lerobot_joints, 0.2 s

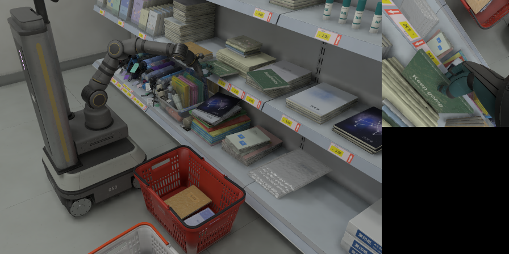R joints -3 31 -62 75 -113 -64 -69, 575 -281 647, 99 4 -12, -12 -8 -99, 5, tips 14 34 103, 18 51 105, 4 50 105. Torso joints 10. Base. Camera -433 -1525 1378, 48 68 -56, 82 -58 0
{"j1.pos": -3.4, "j2.pos": 31.0, "j3.pos": -61.8, "j4.pos": 74.9, "j5.pos": -112.7, "j6.pos": -64.1, "j7.pos": -69.2, "grip.pos": 6, "thumb_x.pos": 13.9, "thumb_y.pos": 33.7, "thumb_z.pos": 103.3, "index_x.pos": 18.3, "index_y.pos": 51.5, "index_z.pos": 104.9, "middle_x.pos": 3.5, "middle_y.pos": 50.5, "middle_z.pos": 105.1, "t1.pos": 9.8, "forward.pos": 0.0, "left.pos": 0.0, "turn_left.pos": 0.0}

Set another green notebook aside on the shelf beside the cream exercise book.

{"j1.pos": -4.3, "j2.pos": 30.0, "j3.pos": -59.3, "j4.pos": 82.0, "j5.pos": -107.3, "j6.pos": -57.2, "j7.pos": -76.2, "grip.pos": 0, "thumb_x.pos": 13.8, "thumb_y.pos": 52.3, "thumb_z.pos": 94.4, "index_x.pos": 17.7, "index_y.pos": 42.9, "index_z.pos": 102.2, "middle_x.pos": 3.3, "middle_y.pos": 43.5, "middle_z.pos": 101.9, "t1.pos": 9.9, "forward.pos": 0.0, "left.pos": 0.0, "turn_left.pos": 0.0}
